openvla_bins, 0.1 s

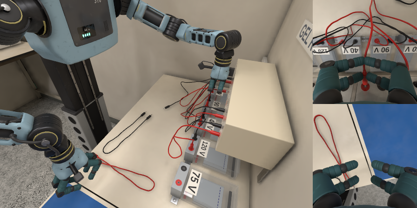R -227 243 488, 14 81 57, -69 49 -53, 23, tips 19 -20 109, 19 20 109, -19 20 109, -19 -20 109. L 262 -52 687, 4 79 61, 47 -56 69, 0, tips 19 5 107, 19 -6 108, -19 -10 107, -19 10 107. Base. Camera 580, -2 -78 -63

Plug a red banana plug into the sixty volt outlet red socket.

128 128 128 128 128 128 54 128 128 128 128 128 128 128 128 128 128 128 128 128 128 128 128 128 128 0 128 128 128 128 128 128 128 128 128 128 128 128 128 128 128
